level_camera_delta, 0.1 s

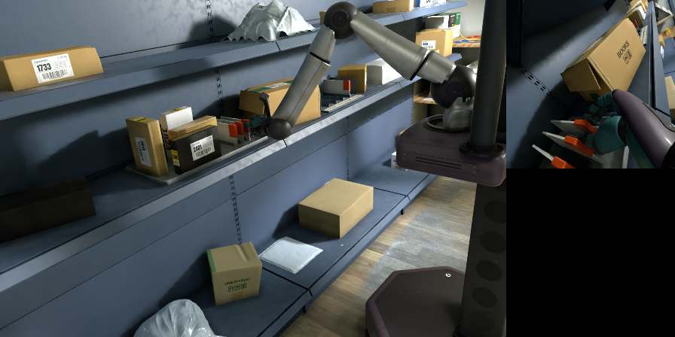R -59 401 1370, -79 27 55, 57 0 82, 17, tips 15 31 124, 24 63 125, 6 63 125, -10 40 66, -21 39 59. Base. Camera 1258, -4 39 92, 99 10 0

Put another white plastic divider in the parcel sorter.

R499500500500500499501t500499500i500500500m500500501r500500501l500500501 B500500500
